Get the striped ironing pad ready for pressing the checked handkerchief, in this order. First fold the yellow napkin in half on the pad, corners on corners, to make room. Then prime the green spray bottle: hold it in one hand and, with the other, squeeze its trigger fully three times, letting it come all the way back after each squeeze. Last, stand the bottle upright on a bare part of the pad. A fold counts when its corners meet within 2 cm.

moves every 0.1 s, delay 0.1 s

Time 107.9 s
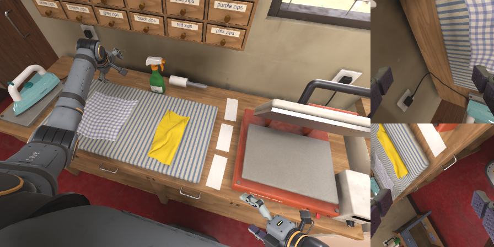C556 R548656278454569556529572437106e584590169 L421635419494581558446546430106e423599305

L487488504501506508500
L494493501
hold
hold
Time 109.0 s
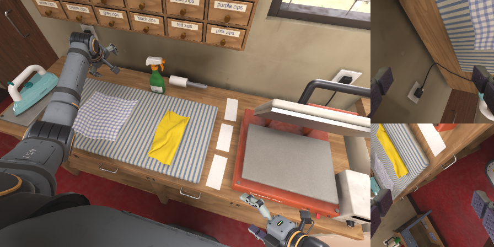C556 R548656277454569556529572437106e585590169 L418632420491580559439543433106e422597306

R500499498
hold
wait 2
R500501499 L500500499
R501506499e499507500 L500505499e501506501
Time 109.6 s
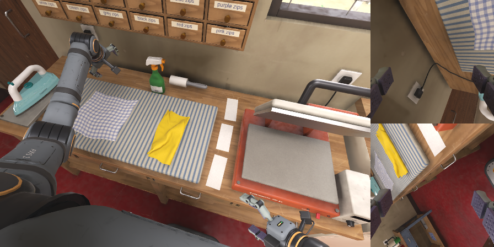C556 R548656277454569556529572437106e585590169 L418632420491580559439543433106e422598306

R501513499e500514500 L500512499e501514501
R500520499e500522500 L500520499e501522500
R500527499e495529499 L501527499e501527500
R500532499e489533499 L501531499e502529500
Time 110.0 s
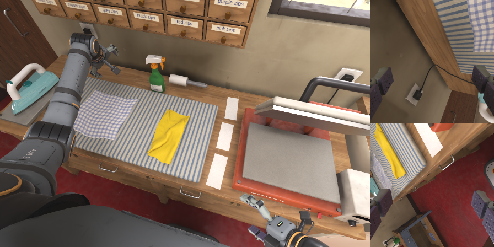C556 R548656277454569556529572437106e584591169 L418632420491580559439543433106e422599306

R500531499e491532499 L500530498e502528500
R500529499e495530500 L500528498e501527500
R500527499e499528500 L500526498e501527500
R501526499e500528500 L500525499e501527501
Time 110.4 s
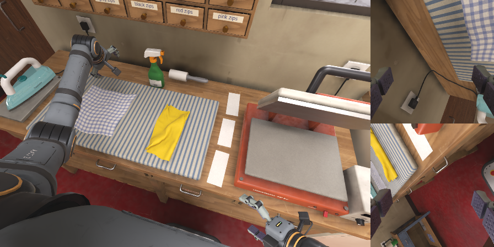C556 R548658277454569556529572437106e582593169 L418634420491580559439543433106e423599306

R501525499e502526500 L500524499e501526501
R501524499e502526500 L500524499e501526501
R500524499e501526500 L500524499e501526501
R500525499e500527500 L500524499e501527501
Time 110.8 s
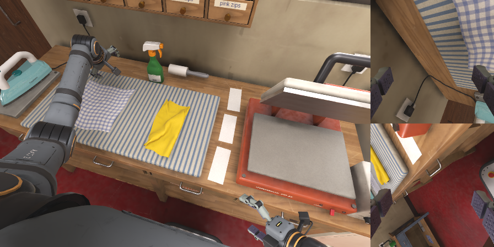C556 R548658277454569556529572437106e582592169 L418634420491580559439543433106e422599306

R500526499e499528500 L500525499e501527501
R500526499e500527500 L500525499e501527500
R501525499e502526500 L500524499e501527500
R501521499e508522501 L501520499e500526501
